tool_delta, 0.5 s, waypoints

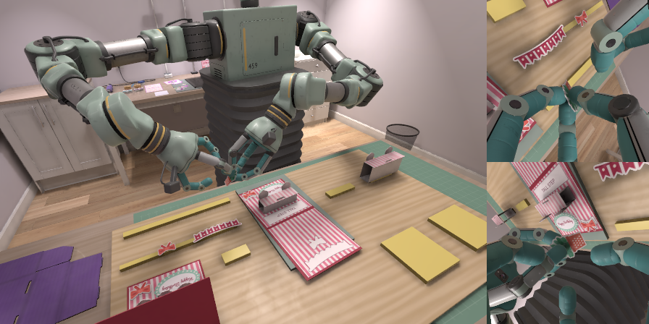R -75 311 463, 65 70 30, -68 35 64, 48, tips 0 -32 132, 28 16 133, -28 16 132. L -38 327 477, -64 71 -29, -65 -70 -30, 3, tips 0 10 147, 8 -5 146, -8 -5 146. Base. Camera 459, -3 53 85, 100 6 0

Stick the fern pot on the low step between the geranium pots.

R517470506493508502525t500488514i512507513m488507514 L500490492512492524501t500499499i500500500m499500500 B500500500
